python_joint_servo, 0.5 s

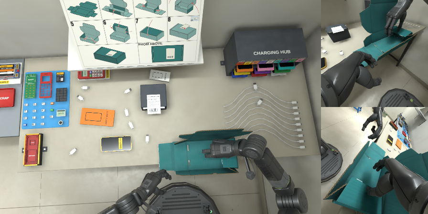R joints 49 32 -35 101 79 -93 -40, 442 -124 892, 0 -5 -100, 3 100 -5, 65, tips 17 10 124, 24 91 125, 6 91 125, -10 40 66, -21 39 60. L joints 38 67 -60 136 52 -39 60, 323 106 860, -19 -54 -82, -94 33 0, 41, tips 15 -18 124, 24 -74 125, 6 -73 125, -10 -40 66, -21 -39 60. Torso joints 267. Base. Camera 421 124 1984, 22 -1 -98, -6 -100 0
right.servo_j([0.849, 0.563, -0.607, 1.771, 1.371, -1.628, -0.702])
right.gripper.move(0.065)
right.move_thumb(0.017, 0.010, 0.124)
right.move_index(0.024, 0.091, 0.125)
right.move_middle(0.006, 0.091, 0.125)
right.move_ring(-0.010, 0.040, 0.066)
right.move_little(-0.021, 0.039, 0.060)
left.servo_j([0.657, 1.171, -1.046, 2.368, 0.909, -0.688, 1.053])
left.gripper.move(0.041)
left.move_thumb(0.015, -0.018, 0.124)
left.move_index(0.024, -0.074, 0.125)
left.move_middle(0.006, -0.073, 0.125)
left.move_ring(-0.010, -0.040, 0.066)
left.move_little(-0.021, -0.039, 0.060)
torso.move(0.267)
base.move(0.000, 0.000, 0.000)

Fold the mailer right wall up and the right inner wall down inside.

right.servo_j([0.845, 0.562, -0.606, 1.774, 1.368, -1.625, -0.703])
right.gripper.move(0.070)
right.move_thumb(0.015, 0.003, 0.125)
right.move_index(0.024, 0.088, 0.125)
right.move_middle(0.006, 0.088, 0.125)
left.servo_j([0.657, 1.231, -1.046, 2.354, 1.002, -0.620, 0.992])
left.gripper.move(0.026)
left.move_thumb(0.015, -0.025, 0.124)
left.move_index(0.024, -0.065, 0.125)
left.move_middle(0.006, -0.066, 0.125)
left.move_ring(-0.010, -0.040, 0.067)
left.move_little(-0.021, -0.038, 0.060)
base.move(0.000, 0.000, -0.001)
